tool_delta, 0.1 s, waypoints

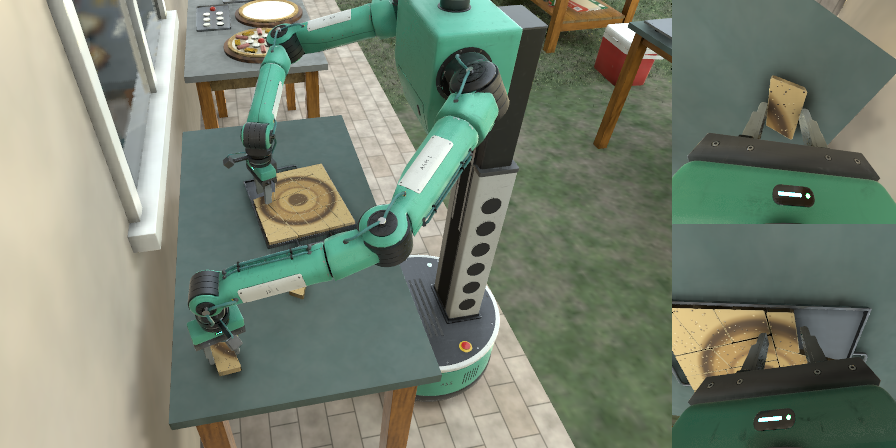R -228 998 1232, -1 100 -1, -53 0 85, 48. L -262 1004 674, 0 100 0, -89 0 -45, 48. Base. Camera 1039, -1 67 74, 100 1 0

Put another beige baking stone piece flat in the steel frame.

R485525470500500500500 L446473470500501517490 B500501500
